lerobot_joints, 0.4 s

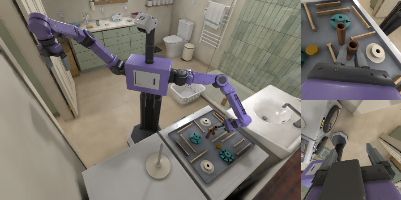R joints 169 36 26 62 68 159 113, 431 -414 580, 0 0 -100, 0 -100 0, 94. L joints 82 103 57 65 8 -111 78, 231 593 65, 15 -78 -61, -98 -19 0, 27. Torso joints 822. Base. Camera 995 202 1022, -70 -13 -70, -22 97 4
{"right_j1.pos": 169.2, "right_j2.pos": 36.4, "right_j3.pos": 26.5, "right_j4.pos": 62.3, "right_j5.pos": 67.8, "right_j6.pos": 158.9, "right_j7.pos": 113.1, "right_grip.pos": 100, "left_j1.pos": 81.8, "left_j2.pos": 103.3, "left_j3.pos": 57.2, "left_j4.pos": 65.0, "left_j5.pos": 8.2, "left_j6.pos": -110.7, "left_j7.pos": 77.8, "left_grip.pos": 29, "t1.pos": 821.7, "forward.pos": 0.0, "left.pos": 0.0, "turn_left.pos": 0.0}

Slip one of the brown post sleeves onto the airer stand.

{"right_j1.pos": 169.3, "right_j2.pos": 36.5, "right_j3.pos": 26.4, "right_j4.pos": 62.4, "right_j5.pos": 67.8, "right_j6.pos": 158.9, "right_j7.pos": 113.1, "right_grip.pos": 100, "left_j1.pos": 81.4, "left_j2.pos": 107.2, "left_j3.pos": 63.8, "left_j4.pos": 68.5, "left_j5.pos": 6.0, "left_j6.pos": -114.1, "left_j7.pos": 84.0, "left_grip.pos": 18, "t1.pos": 821.7, "forward.pos": 0.0, "left.pos": 0.0, "turn_left.pos": 0.0}
